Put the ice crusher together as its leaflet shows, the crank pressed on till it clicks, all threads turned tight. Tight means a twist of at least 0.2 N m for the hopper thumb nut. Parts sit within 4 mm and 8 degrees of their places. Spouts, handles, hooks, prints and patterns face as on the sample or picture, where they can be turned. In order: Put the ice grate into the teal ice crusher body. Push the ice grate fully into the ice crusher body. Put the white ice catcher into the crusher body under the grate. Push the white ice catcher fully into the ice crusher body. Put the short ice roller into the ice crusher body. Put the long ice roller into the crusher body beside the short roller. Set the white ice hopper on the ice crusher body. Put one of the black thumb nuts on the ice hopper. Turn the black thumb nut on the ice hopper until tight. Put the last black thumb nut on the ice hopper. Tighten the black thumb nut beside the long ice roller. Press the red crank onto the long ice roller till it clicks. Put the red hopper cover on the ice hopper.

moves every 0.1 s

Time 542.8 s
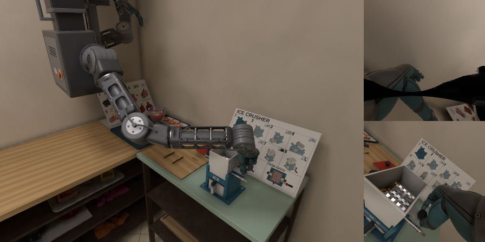C525 R560637422499600500561501579010t510529625i518564625m507544570r490541562e461586413 L413504666500600500423500437096t515512623i521394624m504394625r487393622e413514591

hold
Rt504500500i498502500
Rt502497500i499504500
Ri500505500
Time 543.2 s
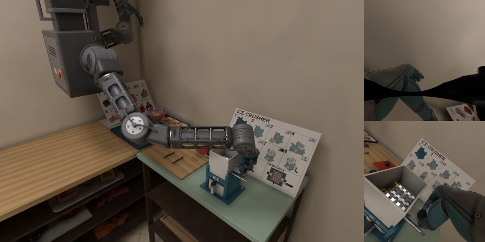C525 R560637422499600500561501579014t514526625i515567625m507544570r490541562e461586413 L413504666500600500423500437096t515512623i521394624m504394625r487393622e413514591

Rt496498500i505503500
Rt490502499i511499500
Rt485506499i514494500
Rt488508500i512493500
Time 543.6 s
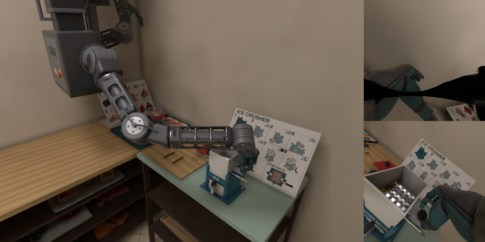C525 R560637422499600500561501579011t502529625i528566625m507544570r490541562e461586413 L413504666500600500423500437096t515512623i521394624m504394625r487393622e413514591

Rt495508500i504492499
Rt504511499i497490498
Rt509512499i493488497
Rt511508500i495491498
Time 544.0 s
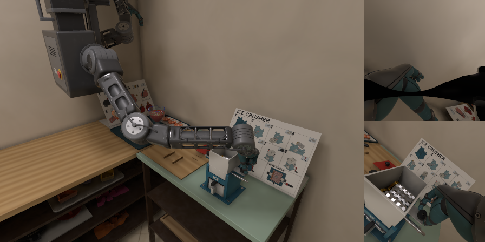C525 R560637422499600500561501579001t500535625i528560625m507544570r490541562e461586413 L413504666500600500423500437096t515512623i521394624m504394625r487393622e413514591

Ri495492498
Rt511507499i495493497
Rt511507498i494493497
Rt512508497i494493496
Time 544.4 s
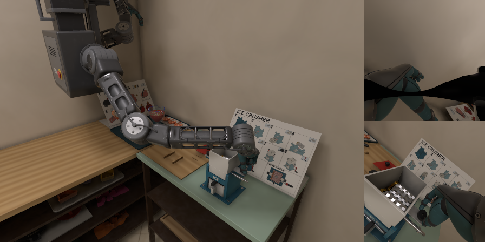C525 R560636422499600500561501579005t503533625i526561625m507544570r490541562e461586413 L413504666500600500423500437096t515512623i521394624m504394625r487393622e413514591

Rt512509497i494492496
Rt512510497i494491497
Rt512511497i495490497
hold
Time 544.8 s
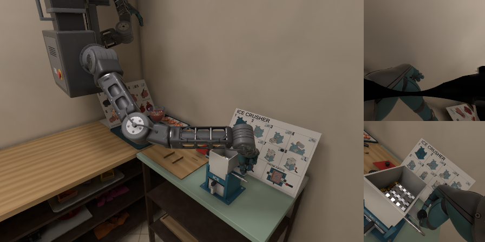C525 R560637422499600500561501579010t512529625i517565625m507544570r490541562e461586413 L413504666500600500423500437096t515512623i521394624m504394625r487393622e413514591

Rt504500500i497500500
Rt502497500i499503500
Rt501496500i499505500
Rt498497499i503503499
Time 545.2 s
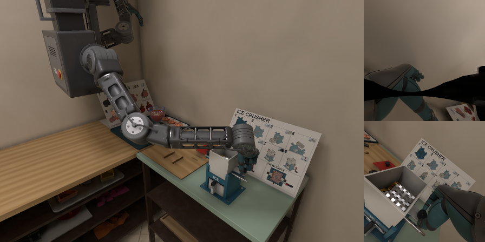C525 R560637422499600500561501579015t514526625i515569625m507544570r490541562e461586413 L413504666500600500423500437096t515512623i521394624m504394625r487393622e413514591

Rt492500500i509500500
Rt486504500i513496500
Rt486508500i513493500
Rt492509500i507493500
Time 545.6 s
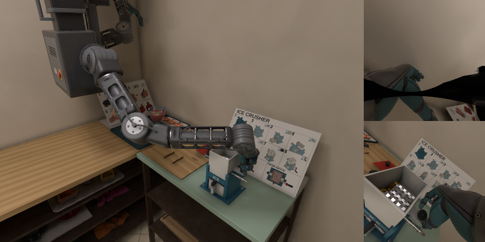C525 R560637422499600500561501579011t501528625i528566625m507544570r490541562e461586413 L413504666500600500423500437096t515512623i521394624m504394625r487393622e413514591

Rt501510499i500491499
Rt508512499i495489498
Rt510511499i494489497
Rt510506500i495493498
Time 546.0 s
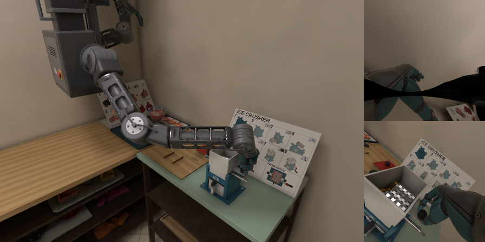C525 R560637422499600500561501579000t501536625i528559625m507544570r490541562e461586413 L413504666500600500423500437096t515512623i521394624m504394625r487393622e413514591

Rt510506499i495493497
Rt511506499i495493497
Rt511507498i494493497
Rt512508498i494493497
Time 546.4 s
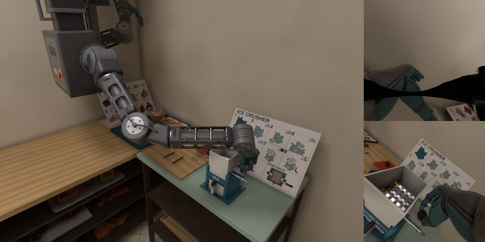C525 R560637422499600500561501579006t505532625i524562625m507544570r490541562e461586413 L413504666500600500423500437096t515512623i521394624m504394625r487393622e413514591

Rt512509497i494492497
Rt511510497i495491497
Rt510511496i496490496
hold
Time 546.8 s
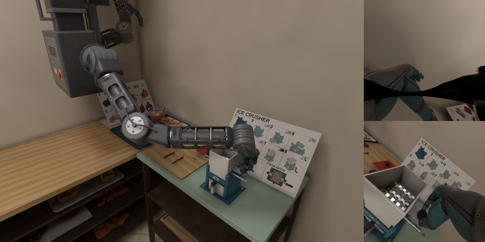C525 R560637422499600500561501579009t513529625i516564625m507544570r490541562e461586413 L413504666500600500423500437096t515512623i521394624m504394625r487393622e413514591

Rt503499500i498503500
Rt502496500i499505500
Rt500496500i501505500
Rt495498500i506502500
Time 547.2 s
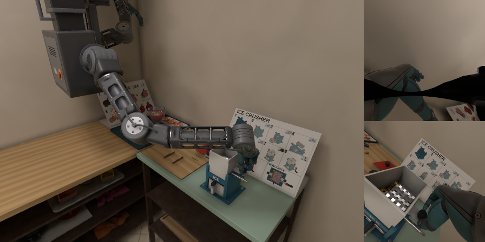C525 R560637422499600500561501579015t514526625i516569625m507544570r490541562e461586413 L413504666500600500423500437096t515512623i521394624m504394625r487393622e413514591

Rt488502500i512498500
Rt485507500i514494500
Rt489508500i510493500
Rt498509499i503492499
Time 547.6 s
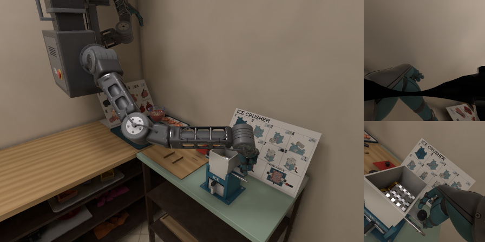C525 R560637422499600500561501579007t499531625i531563625m507544570r490541562e461586413 L413504666500600500423500437096t515512623i521394624m504394625r487393622e413514591

Rt506511499i496490498
Rt509512498i493488497
Rt510507500i495492498
Ri496493498
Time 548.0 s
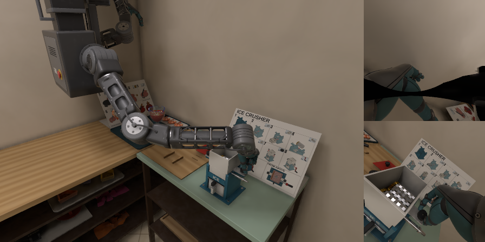C525 R560637422499600500561501579001t502535625i528559625m507544570r490541562e461586413 L413504666500600500423500437096t515512623i521394624m504394625r487393622e413514591

Rt510506499i495494497
Rt510507498i494494497
Rt512507498i494493497
Rt512508497i494493497
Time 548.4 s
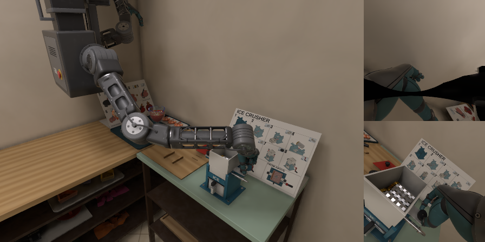C525 R560637422499600500561501579006t506531625i523562625m507544570r490541562e461586413 L413504666500600500423500437096t515512623i521394624m504394625r487393622e413514591

Rt512510497i495492497
Rt511511497i495491497
hold
Rt504500500i497502500
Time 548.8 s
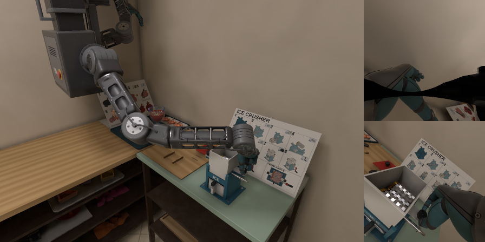C525 R560637422499600500561501579010t513529625i517564625m507544570r490541562e461586413 L413504666500600500423500437096t515512623i521394624m504394625r487393622e413514591

Rt502497499i498505500
Rt501496499i499505500
Rt497498500i503503500
Rt491501500i510499500
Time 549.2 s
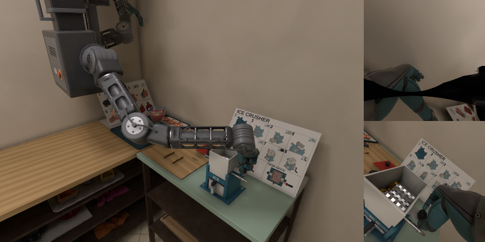C525 R560637422499600500561501579016t513525625i517569625m507544570r490541562e461586413 L413504666500600500423500437096t515512623i521394624m504394625r487393622e413514591

Rt486505500i514495500
Rt487508500i513493500
Rt494508500i506492500
Rt503510499i499491498
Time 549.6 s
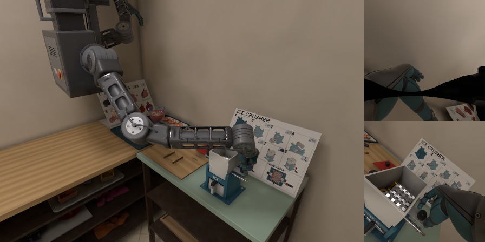C525 R560637422499600500561501579004t499533625i531561625m507544570r490541562e461586413 L413504666500600500423500437096t515512623i521394624m504394625r487393622e413514591

Rt509512499i494489497
Rt510508499i494492497
hold
Rt510506499i495493498
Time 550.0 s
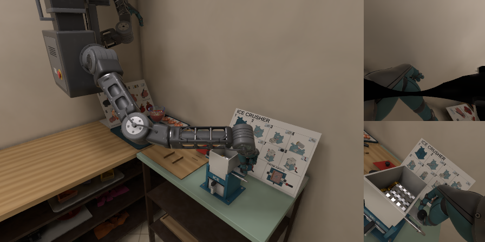C525 R560637422499600500561501579001t502535625i528559625m507544570r490541562e461586413 L413504666500600500423500437096t515512623i521394624m504394625r487393622e413514591

R500500500i495493498
Rt511507498i494493497
Rt512508498i494493497
Rt512509497i494492496
